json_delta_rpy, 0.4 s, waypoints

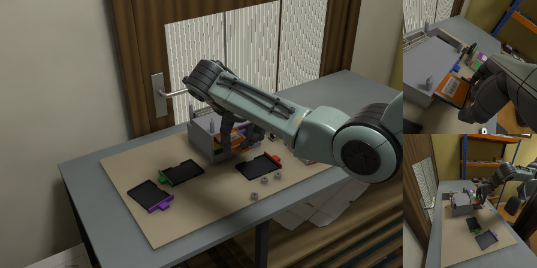R 657 180 104, 14 3 -99, 24 -97 0, 46, tips 15 10 148, 19 98 150, 6 52 139, -14 49 71. Base. Camera -113 491 654, 82 -22 -53, -29 -95 -6

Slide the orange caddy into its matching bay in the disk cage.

{"arm": {"position": {"x": 14.3, "y": 5.1, "z": 1.2}, "rotation": {"roll": 0.1, "pitch": -0.1, "yaw": 0.1}, "grip": 0.27, "thumb": {"thumb_x": 6.2, "thumb_y": 36.0, "thumb_z": -5.6}, "index": {"index_x": 4.9, "index_y": -35.9, "index_z": -7.1}, "middle": {"middle_x": -0.1, "middle_y": 1.8, "middle_z": 1.5}, "ring": {"ring_x": 0.0, "ring_y": 0.0, "ring_z": 0.2}}}
